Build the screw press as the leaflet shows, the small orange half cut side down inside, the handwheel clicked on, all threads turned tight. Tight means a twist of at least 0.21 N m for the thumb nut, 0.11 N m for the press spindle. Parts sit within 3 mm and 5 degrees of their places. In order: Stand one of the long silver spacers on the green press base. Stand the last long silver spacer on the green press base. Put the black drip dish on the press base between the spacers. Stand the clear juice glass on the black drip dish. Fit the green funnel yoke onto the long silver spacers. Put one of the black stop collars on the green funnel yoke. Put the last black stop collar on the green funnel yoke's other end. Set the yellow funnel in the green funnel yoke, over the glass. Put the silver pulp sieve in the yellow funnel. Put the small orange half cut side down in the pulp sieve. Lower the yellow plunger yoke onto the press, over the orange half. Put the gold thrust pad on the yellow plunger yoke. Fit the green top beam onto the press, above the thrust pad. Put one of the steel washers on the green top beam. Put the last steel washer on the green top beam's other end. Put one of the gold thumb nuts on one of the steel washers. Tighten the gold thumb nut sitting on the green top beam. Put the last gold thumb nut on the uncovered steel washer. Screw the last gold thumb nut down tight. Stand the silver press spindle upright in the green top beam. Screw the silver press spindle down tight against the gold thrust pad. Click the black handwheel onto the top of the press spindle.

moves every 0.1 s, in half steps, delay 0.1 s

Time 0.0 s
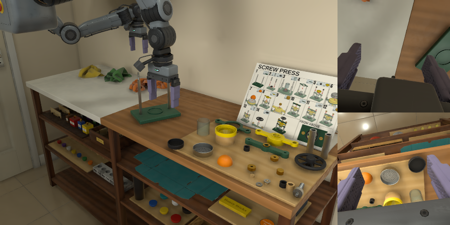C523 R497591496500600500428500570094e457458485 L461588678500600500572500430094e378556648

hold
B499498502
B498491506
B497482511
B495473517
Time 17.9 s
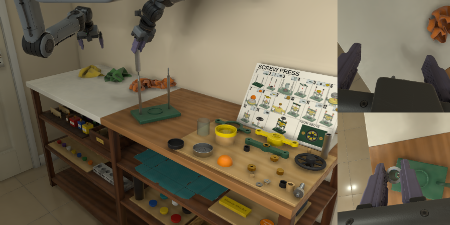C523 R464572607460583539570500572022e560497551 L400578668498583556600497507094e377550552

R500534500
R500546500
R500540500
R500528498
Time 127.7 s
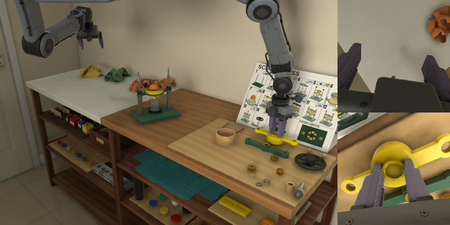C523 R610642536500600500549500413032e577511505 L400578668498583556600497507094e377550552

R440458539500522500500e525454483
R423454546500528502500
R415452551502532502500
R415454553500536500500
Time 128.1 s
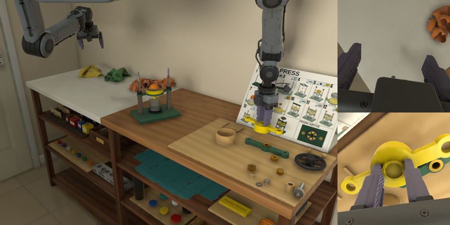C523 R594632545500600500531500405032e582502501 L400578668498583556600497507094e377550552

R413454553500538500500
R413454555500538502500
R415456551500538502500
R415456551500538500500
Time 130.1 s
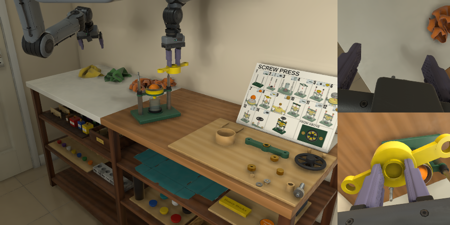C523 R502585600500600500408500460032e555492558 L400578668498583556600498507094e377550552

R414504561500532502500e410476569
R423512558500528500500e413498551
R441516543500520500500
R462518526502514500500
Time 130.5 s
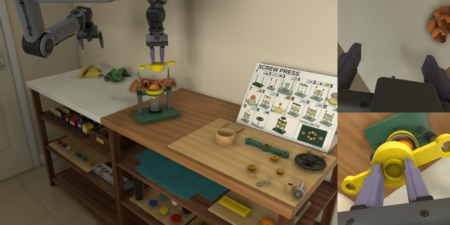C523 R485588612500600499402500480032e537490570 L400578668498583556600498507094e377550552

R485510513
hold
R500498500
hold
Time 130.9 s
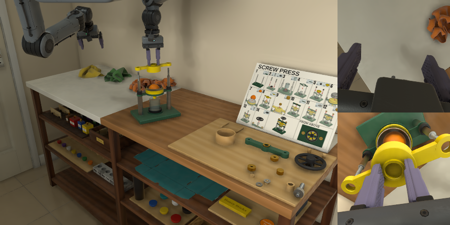C523 R483589614500600500402500483032e534492570 L400578668498583556600497507094e377550552

R500500500
R500508500
R500516498500500502500
R500518498
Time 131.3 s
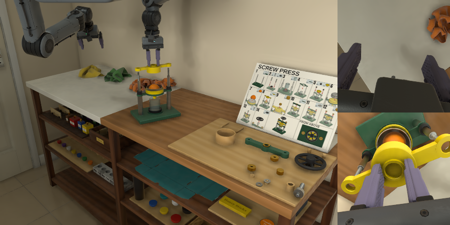C523 R483591614500600500402500483032e534493570 L400578668498583556600498507094e377550552

R502518500
R500528502
R500538500
R500538498
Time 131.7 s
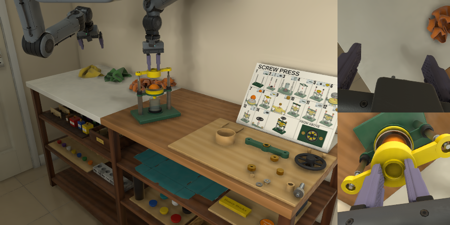C523 R483598614499600500402499483032e532496569 L400578668498583556600498507094e377550552

R500530500
R500522500
R500520500
R500528502
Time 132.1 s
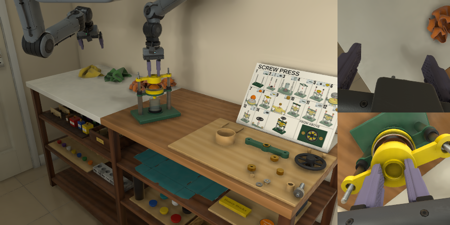C523 R483604614499600500402499483032e531500569 L400578668498583556600498507094e377550552

R500536500
R500530500
R500518500
R500508500e496498502
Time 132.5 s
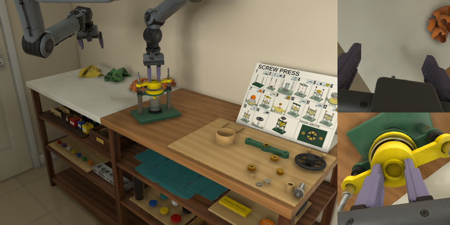C523 R483610614499600500402500483032e528503568 L400578668498583556600498507094e377550552

R500502500
hold
hold
R500500500500500500513
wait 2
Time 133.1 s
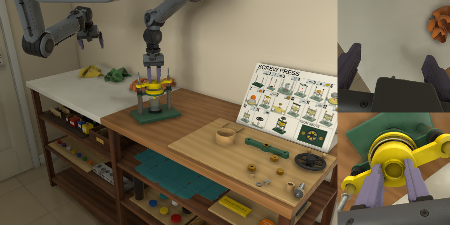C523 R483611614499600500402499483032e528503569 L400578668498583556600497507094e377550552

hold
R500498500
hold
hold
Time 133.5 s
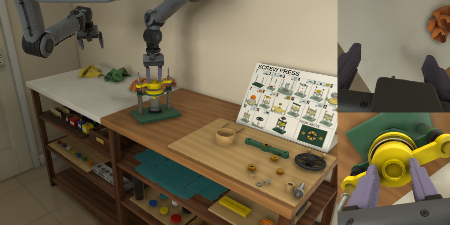C523 R483610614499600500402499483045e528503569 L400578668498583556600497507094e377550552

hold
R500486500
R502470498
R513468485
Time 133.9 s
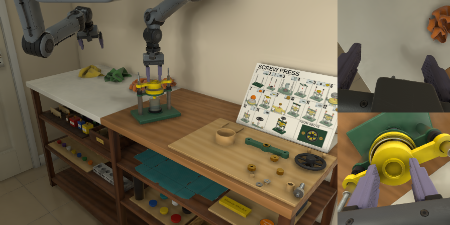C523 R484607614499600500402499483045e529501569 L400578668498583556600497507094e377550552

R526478465
R543484442
R556486429500500500495
R563490419e587486453
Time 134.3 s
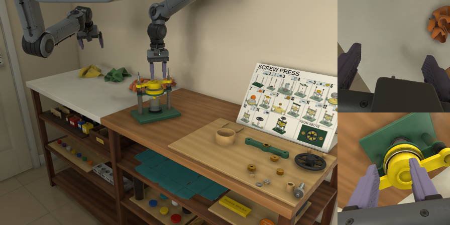C523 R492603602500600501402500483045e544499563 L400578668498583556600497507094e377550552

R565494416e583484449
R565498418500502500500e577488442
R567500418498506500500e572492436
R565502416498510500500e568494430
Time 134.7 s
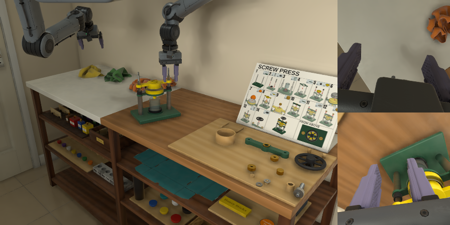C523 R507602584500600501401500485040e562496550 L400578668498583556600497507094e377550552

R565506416500512500500e564492426
R565512416500512500500e559492421
R567516420500512500500e553492419
R567524422500512500500
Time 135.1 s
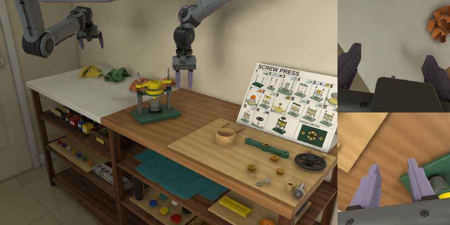C523 R522604566500600501400500494040e575494533 L400578668498583556600497507094e377550552

R565530422498512500500
R562536423498514500500
R564540428500514500500
R566542428500514500500
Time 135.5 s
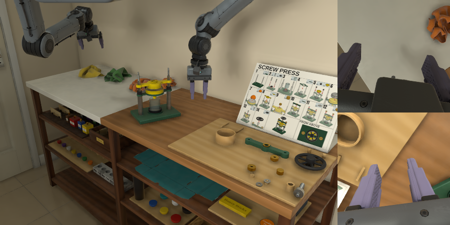C523 R536612549500600500400500504040e582494515 L400578668498583556600497507094e377550552

R566542428500514500500e516490435
R564540428500514500500e513486441
R564538428502512500500e509490440
R564536424500512500500e509486444
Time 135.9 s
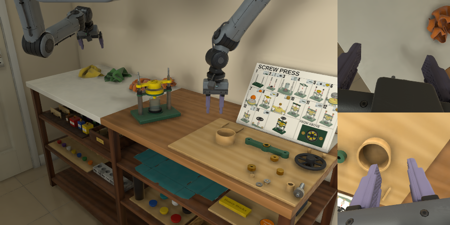C523 R550621533500600500401500514040e585491501 L400578668498583556600497507094e377550552

R566534424500512500500
R568532428500512500500
R566532424500510500500
R566530424500506500500
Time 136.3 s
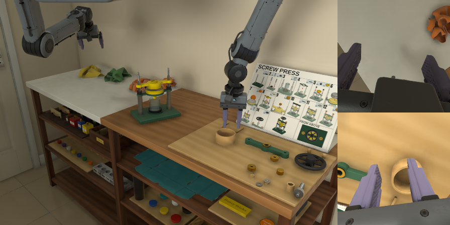C523 R565628516500600500403500523040e586490492 L400578668498583556600497507094e377550552

R566530424500504500500
R568530424
R566530424
R566530424
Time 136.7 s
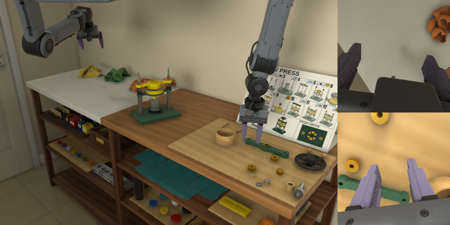C523 R580635499500600500403500525040e586491487 L400578668498583556600497507094e377550552

R566530426e493522486
R564528430
R558524433
R543520452
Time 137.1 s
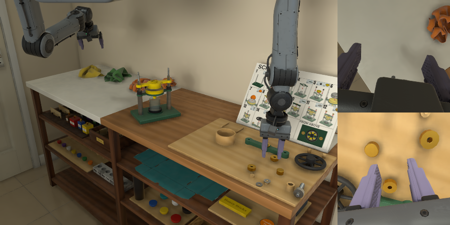C523 R594641483500600500403500525040e584496485 L400578668498583556600497507094e377550552

R526516469
R513508485
hold
hold
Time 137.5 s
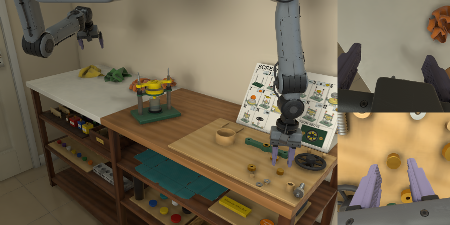C523 R598643479500600500403500525040e583499485 L400578668498583556600497507094e377550552

hold
R500516502
R500532502
R498538502
R500532500
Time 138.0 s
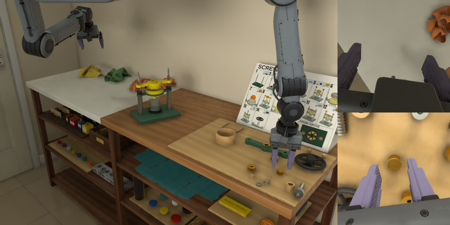C523 R598648479500600500403500525040e580505487 L400578668498583556600498507094e377550552

R500518500
hold
hold
R500500500500500500460
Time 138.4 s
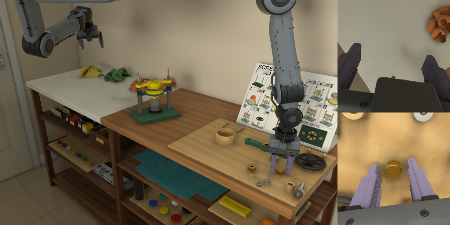C523 R598651479500600500403500525040e579508487 L400578668498583556600498507094e377550552

hold
hold
hold
hold
hold
